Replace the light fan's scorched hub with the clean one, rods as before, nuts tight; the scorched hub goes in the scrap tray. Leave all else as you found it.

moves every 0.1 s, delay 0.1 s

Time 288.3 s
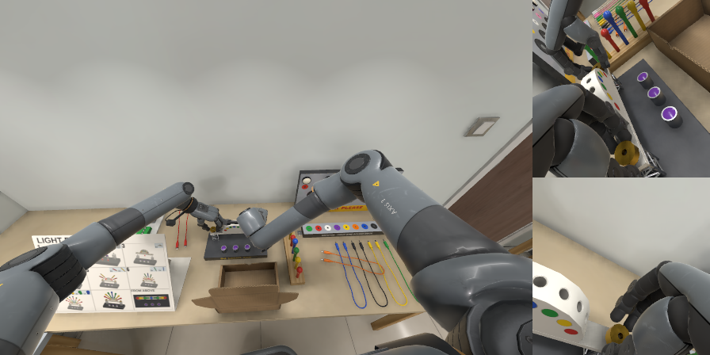C542 R490667361500600500505500600027t517525624i526569625m506569624r486542557e557561322 L442668358499600499404499473027t517474623i526430624m506431624r486457557e398585276

R502499498499463500500m500504500r500497507 L501498499501463500500t500506500i501494500r500503507
R502500499499465501500t500498500i500501500r500499506e520492498 L501500500500465500500i500499500r500501506e484498481
R501501500499465501500r500500504 L501500500500465500500i500502500r500500504e489511477
R500501500500465501500r500500503 L501500500501465500500r500500503
R500500500500465501500r500500502 L501500499501465500500
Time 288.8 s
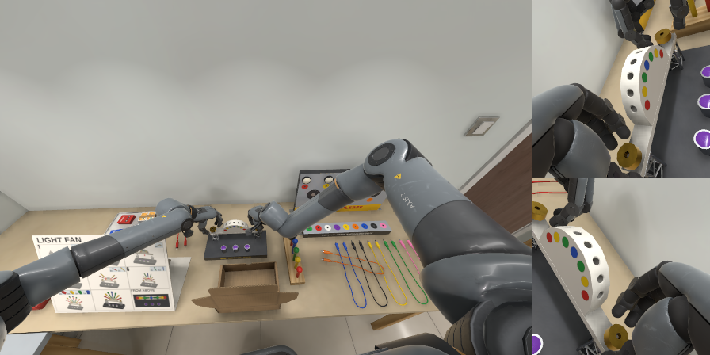C542 R490666360501600500442500581037t517520624i526573625m506573624r487540565e567557321 L442667357500600499441499419036t517479623i526427624m506427624r487460566e390587265

R501500499499461501500 L501500500501461500500
R501501500499452501500t499500500 L501500500501452501500
R502502501499445501500 L500501501500444501500
R502502501499442501500 L500501501500441501500
R502503501499441500500 L500502501500440501500e547530509
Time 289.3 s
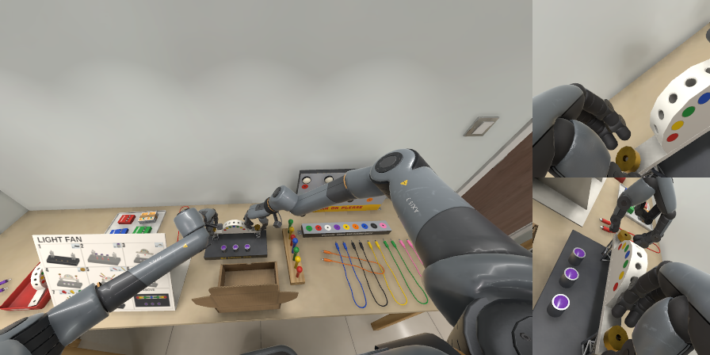C542 R490666361500600501400500504036t517520624i526573625m506571624r487540566e568564320 L443666358501600500528499404036t517479623i526427624m506427624r487460566e402608257

R500505498499441500500 L499503500500441502500
R498504499499451500500m500505501 L499502499499452502500
R497502498499473500500 L500501498499473501500
Rm500506502
Rm500507502
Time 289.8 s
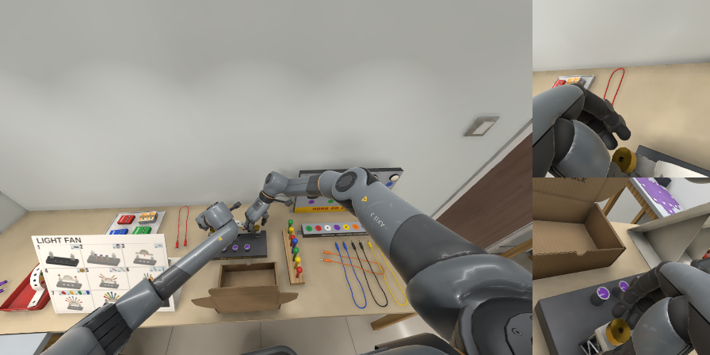C542 R491668361500600500420500440035t517520624i526573625m506570624r487540567e552574319 L442668358501600501582500443036t517479623i526427624m506427624r487460566e420615263

Rm500507502 L500500499
Rt500505500i500495500m500498501 Lt500496500i500504500m500504500
Rt500510500i499490500m500496500 L499501500t500491500i499509500m500509500
Rt500512500i499489500m500495500 Lt500489500i499511500m500511500
Rt500505500i499494500m500494500 Lt500497500i500501500m500501500
